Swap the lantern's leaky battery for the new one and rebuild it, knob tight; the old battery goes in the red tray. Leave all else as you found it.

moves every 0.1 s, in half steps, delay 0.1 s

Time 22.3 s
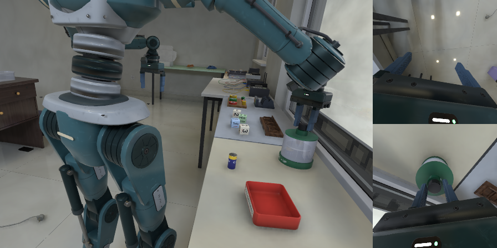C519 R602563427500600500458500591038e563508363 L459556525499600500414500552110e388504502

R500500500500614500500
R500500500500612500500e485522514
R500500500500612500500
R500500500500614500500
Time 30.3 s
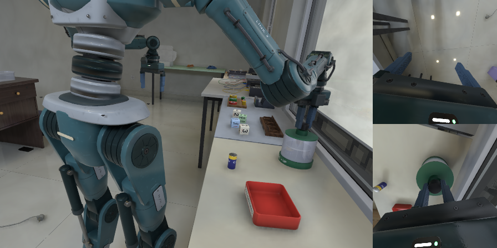C519 R603563428500600500597500524029e554519370 L459556525499600500414500552110e388504502

R498500501500410500500
R500500500500392500500
R500500500500388500500
R500500500500386500500
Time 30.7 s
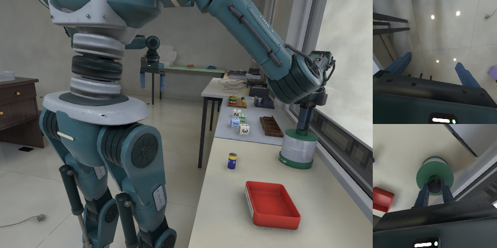C519 R602563427500600500563500577029e559514366 L459556525499600500414500552110e388504502

R500500500501386502500
R501500502501388502500
R501500502500388500500
R501500502500386500500
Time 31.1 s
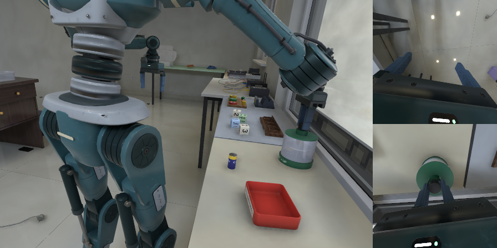C519 R602563427500600500495500600029e562510364 L459556525500600500414500552110e388504502

R501500502500386500500
R501500502500386500500
R501500502500386500500
R499500502500386500500
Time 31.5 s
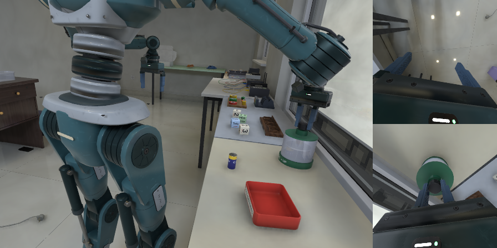C519 R602563427500600500423500563029e565505362 L459556525499600500414500552110e388504502

R499500504501388502500
R499500504501386502500
R499500502500386500500
R499500502501386502500
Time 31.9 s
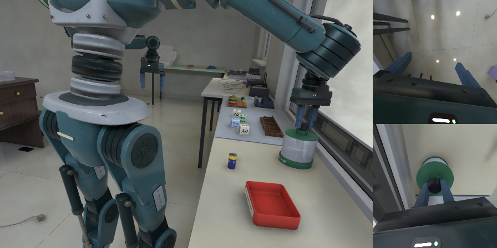C519 R603563427500600500401500485029e567501361 L459556525499600500414500552110e388504502

R499500502501386502500
R499500502500386500500
R499500502500386500500
R497500503500386500500
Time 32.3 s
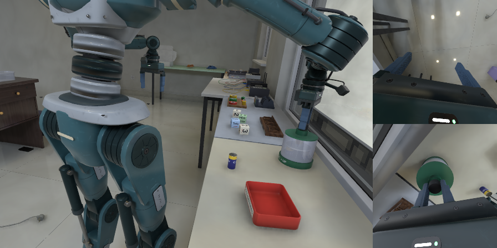C519 R603563427500600500445500417029e569498361 L459556525499600500414499552110e388504502

R497500503498386501500
R499500502498386501500
R498502501501394502500
R498502501501434502500
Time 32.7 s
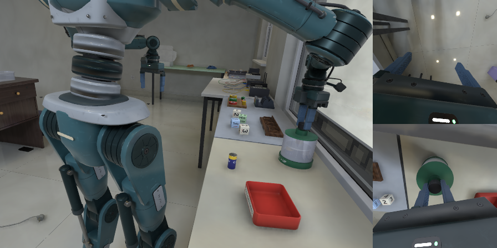C519 R603563427501600500525500403029e570495361 L459556525499600500414499552110e388504502

R498500501498474501500
hold
hold
R498500501500502500510
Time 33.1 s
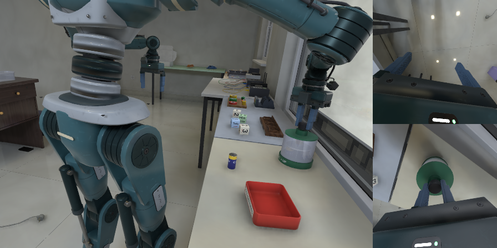C519 R603563427500600500553500415029e570494361 L459556525499600500414499552110e388504502

R498500501500502500509
R500500500
hold
R500500500498508501500
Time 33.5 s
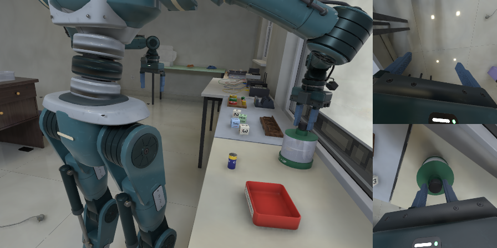C519 R602563428500600500553500415038e570494360 L459556525499600500414500552110e388504502

R500500500500544500500
R500500500500582500500
R500500500500600500500
R500500500500606500500
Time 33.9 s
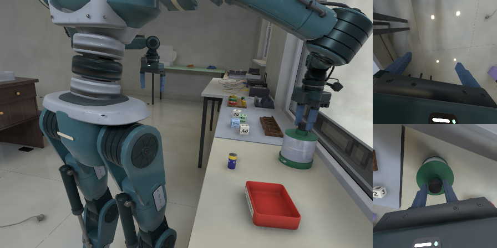C519 R602563428500600500515500401038e570496361 L459556525499600500414500552110e388504502

R500500500500606500500
R500500500500606500500
R500500500498606501500
R500500500498606501500
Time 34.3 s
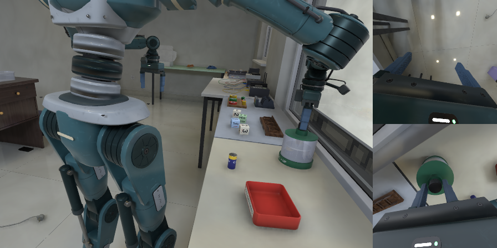C519 R602563428500600500441500419038e568498361 L459556525499600500414500552110e388504502

R500500500500606500500
R500500500500606500500
R500500500500606500500
R500500500499606498500
